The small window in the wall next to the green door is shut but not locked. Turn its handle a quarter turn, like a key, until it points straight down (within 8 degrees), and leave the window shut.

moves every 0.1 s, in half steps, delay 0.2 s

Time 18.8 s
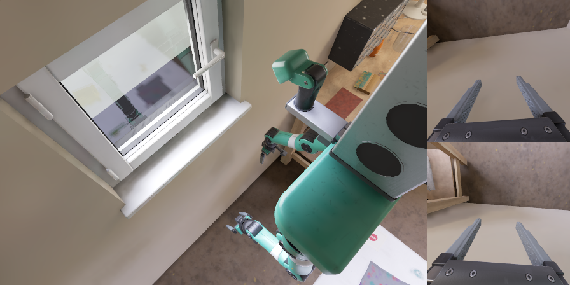C563 R550859406500600500427500431080e582754377 L502858322467588535427500431080e556768264

hold
L501494508506500500500
L503482521513500500500
L506466542524500499500
L510450559533500499500
L511436570541500498500
L514426573544498498500
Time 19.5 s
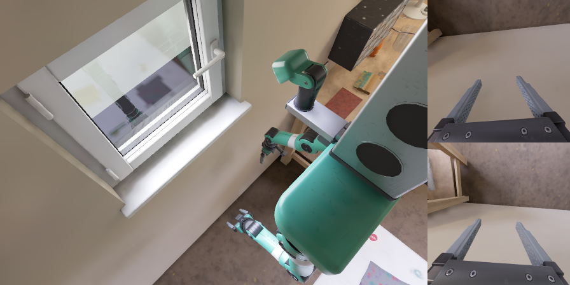C563 R550859406500600500427500431080e582754377 L502854326467584543427506432080e557767263

L512420573545498499500
L511414570545498499500
L510410566546498502500
L509404563546498502500
L509398560544498504500
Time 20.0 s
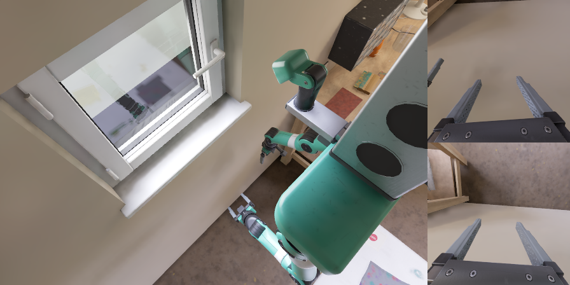C563 R550859406500600500427500431080e582754377 L504837342467566567428529436080e558766259

L506392558546496505500
L506388555544496506500
L504384551546496508500
L504380545545496509500
L503374542545494509500
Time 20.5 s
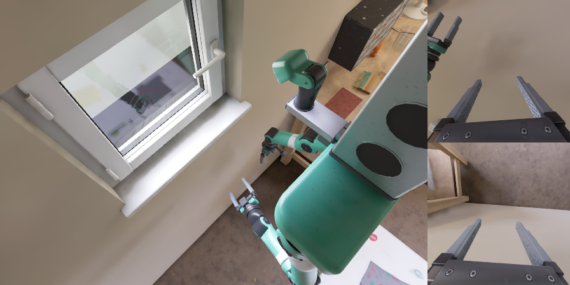C563 R550859406500600500427500431080e582754377 L505814354463539584429546447080e558765255

L503370539543492511500
L504366538545490509500
L504366535543488508500
L504364532543488505500
L504364529541488501500
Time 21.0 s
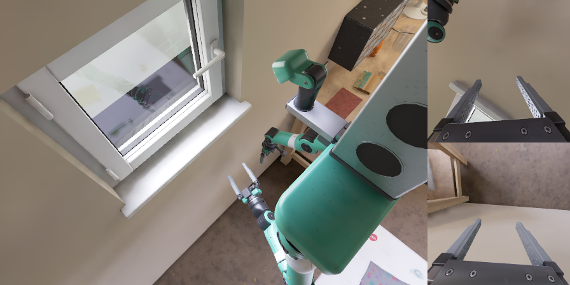C563 R550859406500600500427500431080e582754377 L505787363456507589428556460080e553765252

L502362528541488498500
L502364525539486494500
L502366525539486488500
L502368525537486484500
L502370525535488480500
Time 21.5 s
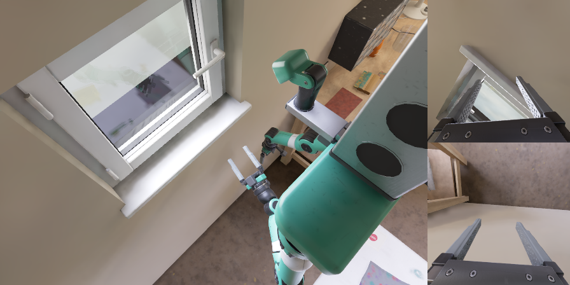C563 R550859406500600500427500431080e582754377 L506757369447481582432568471080e546767256

L499370526534490476500
L498372524532490472500
L495374525530492471500
L493374523529492469500
L487376521526494470500
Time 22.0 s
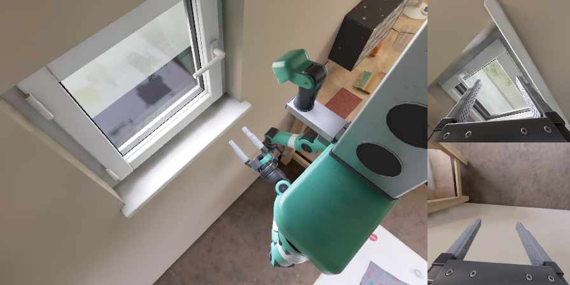C563 R550859406500600500427500431080e582754377 L506728374435472571448584486080e543770273

L483376520523496470500
L476378519522498471500
L472378518521500473500
L466378518519502474500
L463380519515504476500
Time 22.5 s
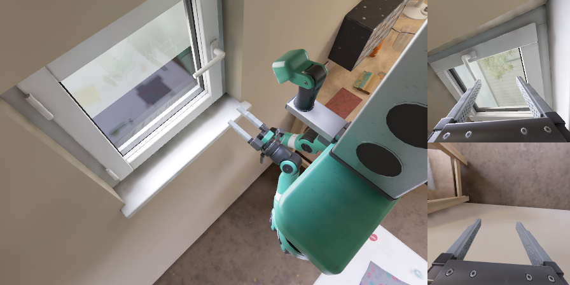C563 R550859406500600500427500431080e582754377 L502701379426475563469595501080e546766302

L460388519511504481500
L462400517507504485500
L466418516503504490500
L471436512502504494500
L481458507501504496500
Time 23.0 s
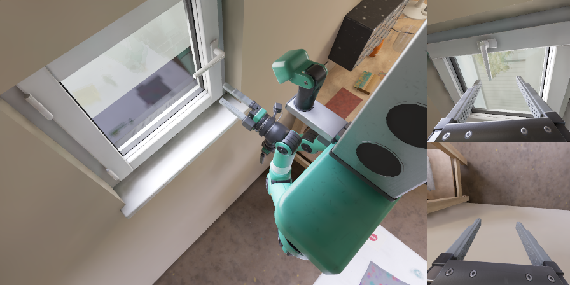C563 R550859406500600500427500431080e582754377 L494676383424481563485598511080e543748331

hold
L497492500
hold
hold
L496500505
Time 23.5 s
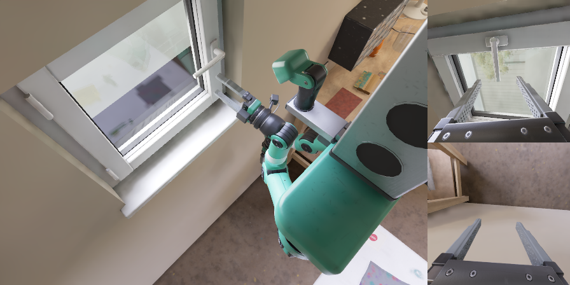C563 R550859406500600500427500431080e582754377 L490669385425483564488599512080e539739339

L478492523
L457484545500500500488
L440478562
L434480565500500500480
L446486551
L464492533502500501460
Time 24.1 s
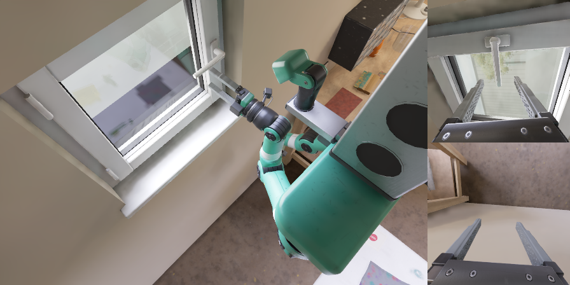C563 R550859406500600500427500431080e582754377 L484666391425483564488599512068e534736340

L484496515500502500460
L492498506500502500460
L497498503500500500472
hold
hold
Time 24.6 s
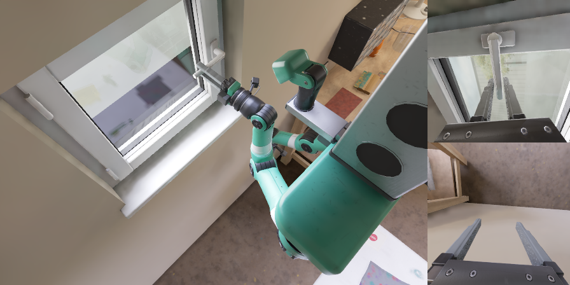C563 R550859406500600500427500431080e582754377 L477664398425483564488599512017e528732341

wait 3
L499510502508500491500
L500520500517500483500
L500532503527500471500
L502540504533500465500
L504542508535500462500
